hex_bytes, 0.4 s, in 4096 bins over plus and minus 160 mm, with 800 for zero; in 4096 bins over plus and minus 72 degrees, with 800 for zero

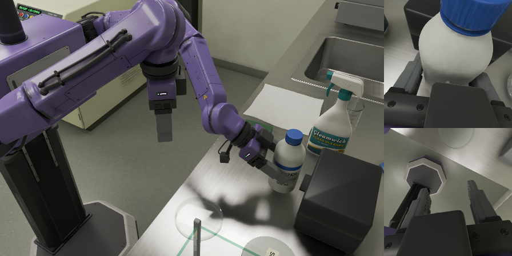R -57 424 513, 0 100 0, 12 0 -99, 61. L 239 611 571, 81 51 -30, -35 0 -94, 71. Camera 708, 0 65 76, 100 0 0

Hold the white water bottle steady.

80080080080080080059D8027FD7F880080080059E
